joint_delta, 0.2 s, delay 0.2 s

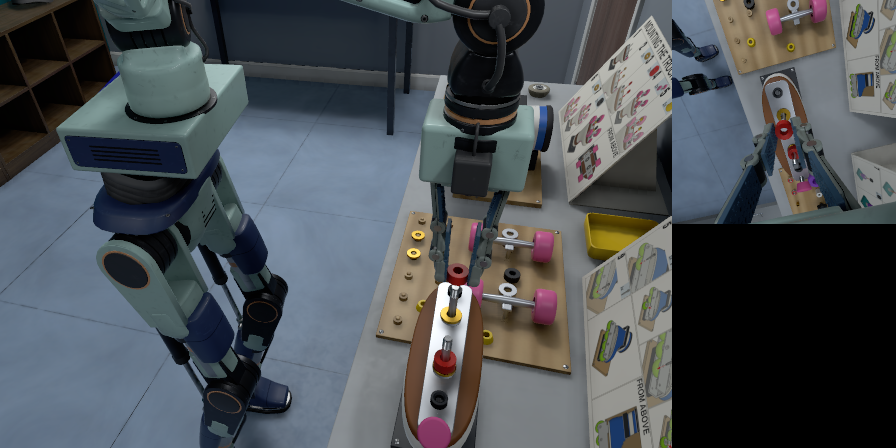R joints -109 -56 -113 85 -53 73 96, 501 -299 276, 0 0 -100, 100 -8 0, 23. Torso joints 440. Base. Camera 462 -741 684, -17 76 -63, 98 18 -4

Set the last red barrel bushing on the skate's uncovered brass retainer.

R499497496503496495503477 B500500500
